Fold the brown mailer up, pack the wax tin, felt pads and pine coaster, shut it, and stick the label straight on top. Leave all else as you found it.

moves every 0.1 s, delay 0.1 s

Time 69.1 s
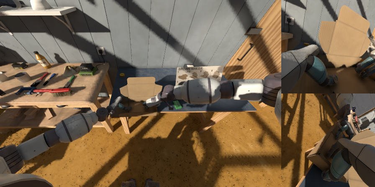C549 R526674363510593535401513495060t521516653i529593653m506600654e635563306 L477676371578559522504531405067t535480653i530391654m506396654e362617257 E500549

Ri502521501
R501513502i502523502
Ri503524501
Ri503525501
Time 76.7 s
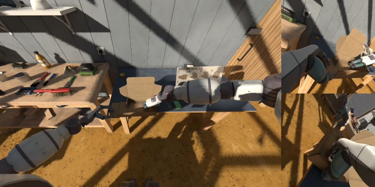C549 R525674363508593535401510495059t521517653i528597654m506596655e635563305 L444669341588547508505508400028t522466653i530418655m506418655e348607218 E500549

hold
hold
L505502487
L510502473
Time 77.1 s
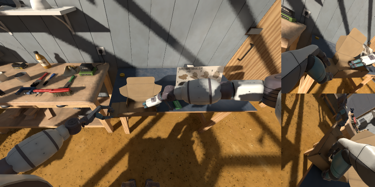C549 R525674362508593535401510495059t521517653i528597654m506596655e636564305 L445669341588547508505509400028t522466653i530418655m506418655e348607218 E500549

L514503469500500500500
R505514501 L516504475
L520506483
L521505492
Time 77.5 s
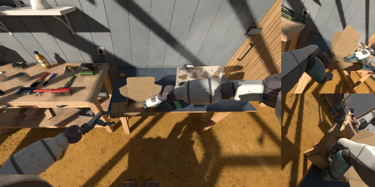C549 R525674363508593535401510495059t521517653i528597654m506596655e636564305 L451670328588547508505509400028t522466653i530418655m506418655e348607210 E500549

L522503499
R505515501 L520503505
L512502514
L504501523
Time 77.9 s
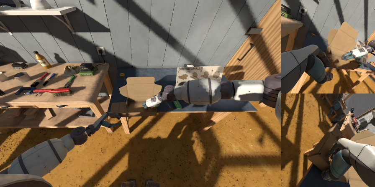C549 R525674363508593535401510495059t521517653i528597654m506596655e636564305 L460671328588547508505509400028t522466653i530418655m506418655e349609212 E500549

L502501527
L504501526
L508501523m500499500
L512501519
